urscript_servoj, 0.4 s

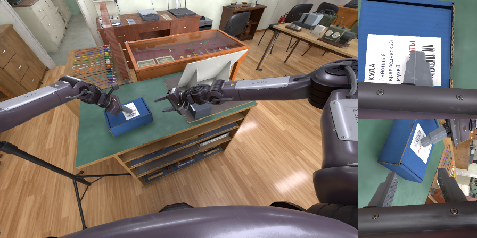R joints 99 36 -124 94 -1 14 -2, 594 21 172, 30 81 -50, 17 47 87, 60. L joints 89 43 -107 67 -43 29 57, 651 201 92, 22 -55 -81, -93 -38 0, 0. Torso joints 720. Base. Camera 133 -9 625, 62 -8 -78, -12 -99 0
servoj([1.7334, 0.6368, -2.1631, 1.6328, -0.0095, 0.2499, -0.0332]) # right
rq_move(116) # right
servoj([1.5503, 0.7425, -1.8715, 1.1661, -0.7534, 0.5021, 0.9910]) # left
rq_move(255) # left
set_torso([0.720])
set_base([0.000, 0.000, 0.0000])

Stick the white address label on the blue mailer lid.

servoj([1.7343, 0.6373, -2.1629, 1.6336, -0.0096, 0.2500, -0.0328]) # right
servoj([1.5590, 0.8058, -1.8854, 1.3047, -0.7188, 0.4391, 1.0410]) # left
rq_move(254) # left
set_base([0.000, 0.000, 0.0003])
